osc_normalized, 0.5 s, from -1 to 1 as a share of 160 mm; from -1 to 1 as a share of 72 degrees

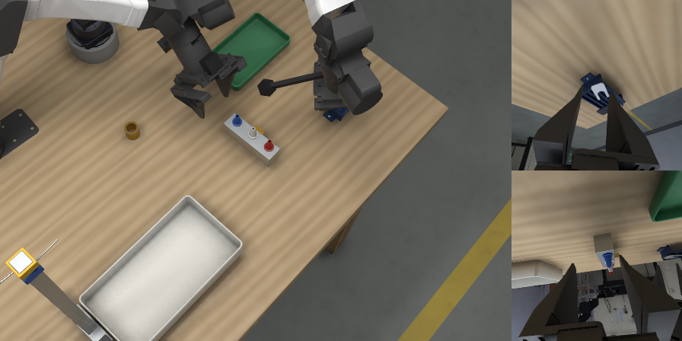R 297 65 918, 64 4 -77, -9 100 -2, 62. L 426 232 912, 5 30 -95, -71 68 18, 38. Camera 775 -315 1956, -28 30 -91, 68 74 4

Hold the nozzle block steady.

[0.000, 0.000, 0.000, 0.000, 0.000, 0.000, -0.65, -0.014, -0.041, -0.009, 0.115, -0.195, 0.359, -0.01]
